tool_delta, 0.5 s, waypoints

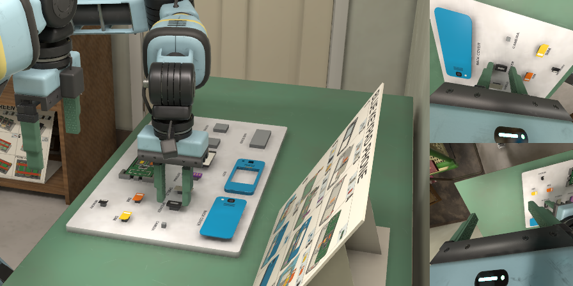R -223 449 920, 0 100 0, 25 0 97, 110. L -63 627 1077, 0 100 0, -97 0 24, 35. Base. Camera 1468, 1 44 90, 100 -1 0

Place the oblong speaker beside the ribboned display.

R500500500 L500500507
